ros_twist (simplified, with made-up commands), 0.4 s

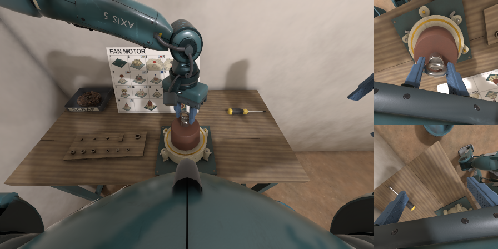R 309 -389 296, 1 2 -100, -94 35 0, 110. L 393 6 193, 0 0 -100, 53 85 0, 39. Base. Head 0 50. Camera 106 0 494, 64 0 -77, 0 -100 0

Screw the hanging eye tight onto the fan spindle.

right_twist: {linear: {x: 0.000, y: 0.000, z: 0.000}, angular: {x: 0.00, y: 0.00, z: 0.00}}
right_gripper: {position: 0.110}
left_twist: {linear: {x: 0.000, y: 0.000, z: 0.000}, angular: {x: 0.00, y: 0.00, z: -2.14}}
left_gripper: {position: 0.000}
cmd_vel: {linear: {x: 0.000, y: 0.000}, angular: {z: 0.000}}
head: {pan: 0.00, tilt: 0.00}
